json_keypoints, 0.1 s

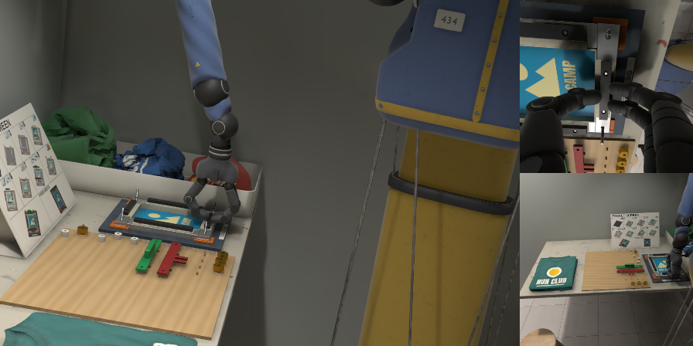R 104 -580 39, 0 0 -100, -30 95 0, 9, tips 0 -18 159, 15 13 160, -15 13 160. Camera 2032 233 803, -90 -33 -28, -38 91 15
{"arm": {"points": [104.2, -580.0, 159.4, 108.7, -593.3, 39.4, 100.0, -566.1, 39.5], "thumb": [0.0, -18.4, 158.5], "index": [15.2, 12.6, 159.9], "middle": [-15.2, 12.6, 159.9]}}

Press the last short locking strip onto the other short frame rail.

{"arm": {"points": [103.8, -580.9, 160.9, 106.8, -590.1, 40.9, 100.7, -571.0, 40.9], "thumb": [0.0, -19.4, 158.5], "index": [15.2, 12.6, 158.9], "middle": [-15.2, 12.6, 158.9]}}
